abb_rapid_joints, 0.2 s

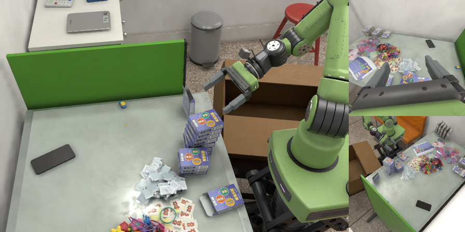R joints 116 39 43 145 -38 12 80, 282 -173 1081, 85 30 -44, 39 -91 13, 94. Torso joints 266. Camera 544 588 1836, -12 -68 -73, -99 16 1
MoveAbsJ [116.3,39.4,43.5,144.6,-38.2,12.1,80.2], vmax, fine, tool0;
g_MoveTo 94.0;
Set_torso [266.0];

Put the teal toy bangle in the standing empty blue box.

MoveAbsJ [116.2,39.4,43.5,144.5,-38.3,12.1,80.3], vmax, fine, tool0;
g_MoveTo 56.0;
